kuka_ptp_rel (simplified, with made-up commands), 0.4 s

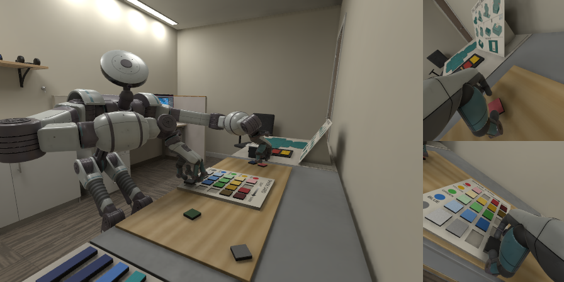R joints 117 48 -84 121 -129 78 -111, 719 -95 36, -1 0 -100, 99 12 -1, 19, tips 24 30 134, 26 84 136, 9 55 79. L joints 114 46 -76 87 47 -110 111, 857 389 32, 0 0 -100, -19 -98 0, 26, tips 24 -26 133, 25 -91 135, 9 -54 93. Torso joints 284. Base. Camera 1230 -721 368, -54 82 -19, 83 55 3

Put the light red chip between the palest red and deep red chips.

R: PTP_REL {A1 -0.45, A2 -0.09, A3 -0.20, A4 -0.09, A5 -0.63, A6 -0.11, A7 0.37}
R: GRIP(4.0)
L: PTP_REL {A1 -0.46, A2 -0.22, A3 -0.03, A4 -0.14, A5 -0.22, A6 0.27, A7 0.27}
L: GRIP(26.7)
